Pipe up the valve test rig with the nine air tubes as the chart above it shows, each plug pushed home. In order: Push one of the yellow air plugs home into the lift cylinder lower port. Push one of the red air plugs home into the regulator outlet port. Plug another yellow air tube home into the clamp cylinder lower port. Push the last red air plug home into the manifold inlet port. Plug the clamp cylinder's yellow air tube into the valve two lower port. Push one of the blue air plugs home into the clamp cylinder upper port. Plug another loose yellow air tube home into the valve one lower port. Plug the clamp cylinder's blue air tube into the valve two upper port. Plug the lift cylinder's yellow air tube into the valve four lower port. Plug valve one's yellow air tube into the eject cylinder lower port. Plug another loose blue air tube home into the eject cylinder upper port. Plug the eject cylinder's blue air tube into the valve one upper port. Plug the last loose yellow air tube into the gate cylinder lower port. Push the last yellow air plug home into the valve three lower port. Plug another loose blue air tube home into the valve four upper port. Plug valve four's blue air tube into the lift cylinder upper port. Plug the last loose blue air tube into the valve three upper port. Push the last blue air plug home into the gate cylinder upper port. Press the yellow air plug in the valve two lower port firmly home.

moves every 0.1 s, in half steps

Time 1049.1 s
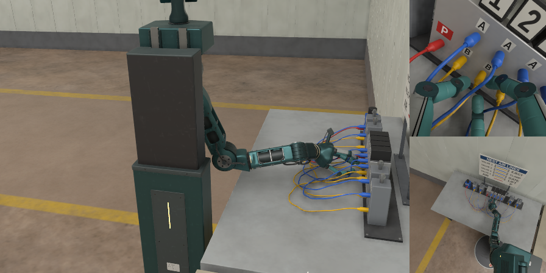C524 R634706633593536492492499400023t500480652i517510653m483510652e512689625

R520512501t500505500i495497500m504498500
R518512502t500505500i495497500m504498500
R512508502t500505500i495497500m504498500
Rt500505500i499499499m504498500
Rt500504500m504498500
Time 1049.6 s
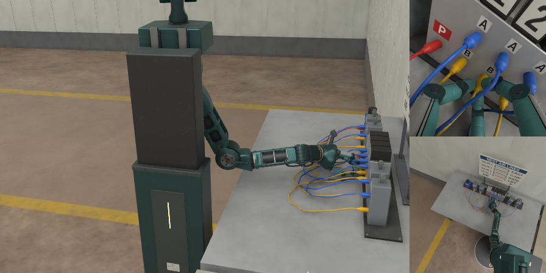C524 R636708633593536492492499400011t500487652i513507653m488507652e516688625

Rt500504498i492495496m506497497
Rt500505497i489494496m507496496
Rt500506497i488493495m508495495
Rt500506497i487493494m509495495
Rt500507496i487492493m510494494
Rt500508496i486492493m511494494
Rt500509496i485491492m512493493
R502504500t500510495i484491491m513493492
R506500499i483490490m514492492
R511498495t500511494i482489489m515492491
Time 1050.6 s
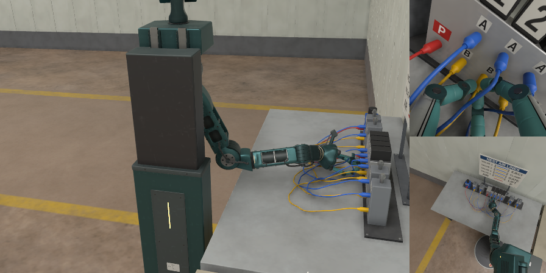C524 R637708632593536492492499400007t500489652i511507653m490506652e516687625

R513498494t500512494i481489489m516491490
R515500494t500513493i480488488m517490489
R519500494i479488487m518490488
R523502493t500514492i478487486
R523502493t500515491i477487485m519489487
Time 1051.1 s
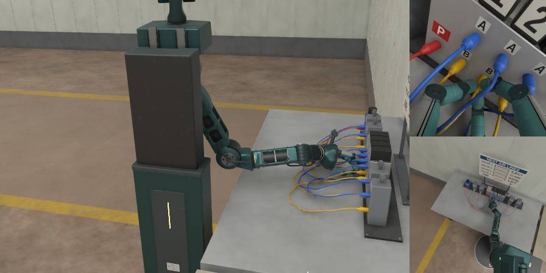C524 R637707632593536492492499400007t500489651i511506652m490506651e517687625

R519502494t500516491i476486484m520488486
R508500499m521488485
R498500502t500517490i475485482m522487484
R496500501
Rt500519489i473484481m524486483
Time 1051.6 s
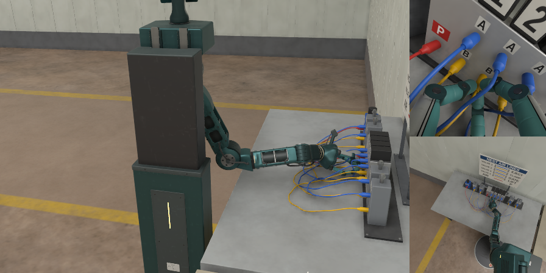C524 R637707632593536492492499400006t500489651i511506652m491505651e516688625

Rt500517490i475486482m522488484
Rt500519489i473484480m524486482
Rm523487482
Rt500512493i481489487m516491489
R500500500t500498498i496498496m501499497
Rt500489501i508505500m490505501
R498498502t500487501i510506500m489507501
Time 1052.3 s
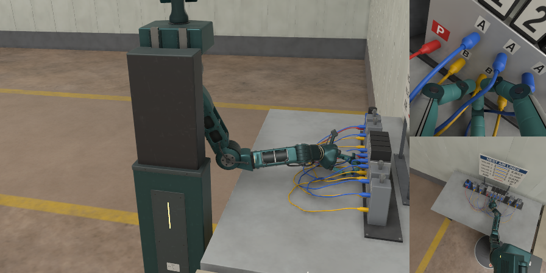C524 R637707632593536492492499400011t500486651i512507651m489506651e516687625

R492494503t500489502i510506501m488507502
R483490504t500496501i505503501m491505502
R473482509i501501500m494503501
R460472513m499501500
R450458516m502499500
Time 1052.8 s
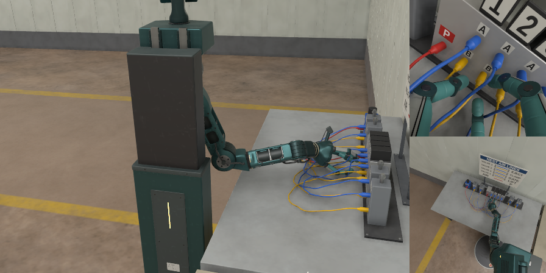C524 R631704634593537492492499400034t500476653i521512652m476514653e510690626

R441446519t500496499i502501500m500500499
R433434522t500490499i507504500m495503499
R427430521t500486500i512507500m489506500
R429434521
R435442520
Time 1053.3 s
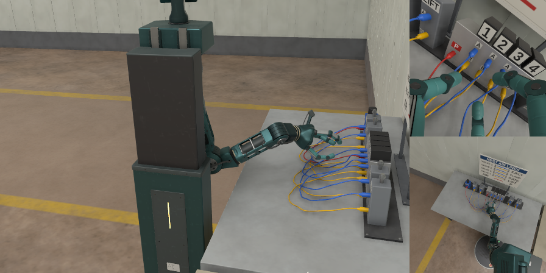C524 R613687639593536492492499400055t500464652i530517652m469518653e498693627

R445454517
R456464514
R468476510
R481484506
R490492503
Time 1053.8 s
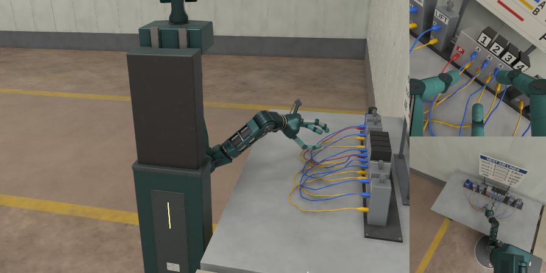C524 R603679642593536492492499400060t500462653i533519652m467519653e493694628

hold
hold
hold
hold
hold
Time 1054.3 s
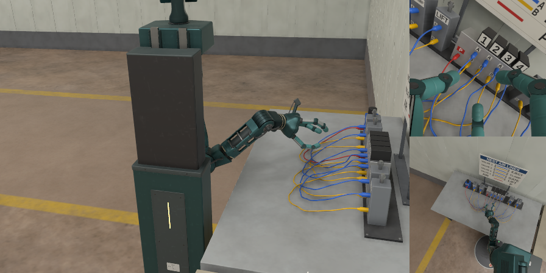C524 R602679642593536492492499400060t500462653i533519652m467519653e492694628

hold
hold
hold
hold
hold
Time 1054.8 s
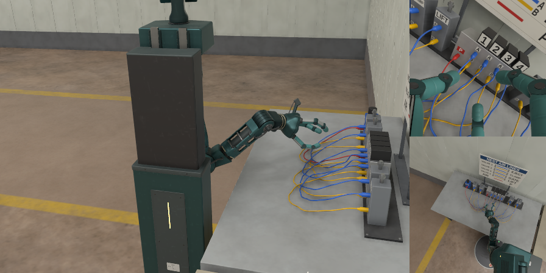C524 R602679642593536492492499400060t500462653i533519652m467519653e492694628

done
